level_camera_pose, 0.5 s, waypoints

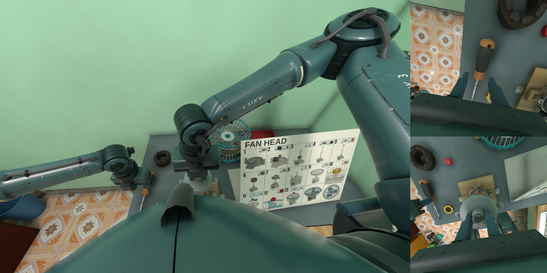R -22 382 187, 0 100 1, 100 0 6, 27. L -250 534 214, 0 100 1, 100 0 0, 44. Base. Head -8 48. Camera 1371, 0 74 67, 100 0 0
R495595297500600501600500506027 L437633304500600501600500500044 B500500500 E500500

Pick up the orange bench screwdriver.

R495600297500600501600500506001 L438639303500600501600500498042
